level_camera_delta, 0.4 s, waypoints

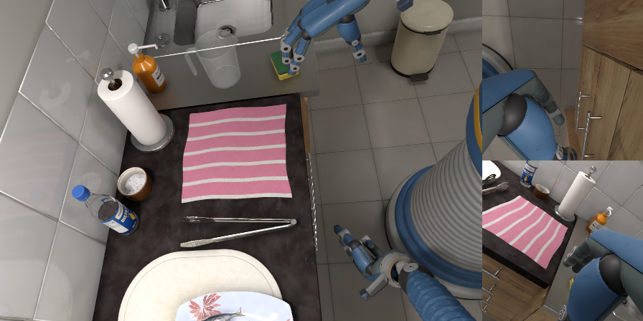R 82 745 695, 0 100 0, -100 0 0, 154, tips 26 -17 196, 37 167 199, 7 168 200, -22 168 194. L 99 1177 327, -53 28 80, -20 -96 20, 32, tips 27 -35 198, 27 -115 200, 10 -70 120, -18 -65 107. Camera 1774, -18 86 48, 98 20 0

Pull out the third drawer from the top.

R500500500500500500500 L482565513517477490501t500500500i500500500m500500500r500500500
